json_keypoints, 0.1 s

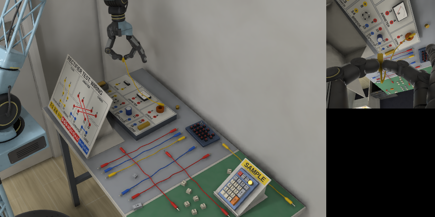R 679 110 292, -11 -25 -96, 83 -56 5, 3, tips 0 -14 158, 30 95 177, 0 12 161, -30 94 176. Base. Camera -204 -1207 1358, 49 58 -65, 76 -64 1
{"arm": {"points": [691.9, 140.2, 407.3, 669.3, 116.4, 291.3, 688.4, 103.4, 292.6], "thumb": [0.0, -14.2, 158.4], "index": [30.3, 94.9, 176.6], "middle": [0.0, 12.3, 160.8], "ring": [-30.3, 94.0, 176.1]}, "base": [0.0, 0.0, 0.000]}

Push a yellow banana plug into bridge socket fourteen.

{"arm": {"points": [711.0, 97.6, 456.4, 694.7, 85.7, 337.6, 711.1, 74.2, 338.2], "thumb": [0.0, 4.7, 144.2], "index": [30.3, 94.3, 176.7], "middle": [0.0, -16.7, 138.9], "ring": [-30.3, 94.4, 176.0]}}
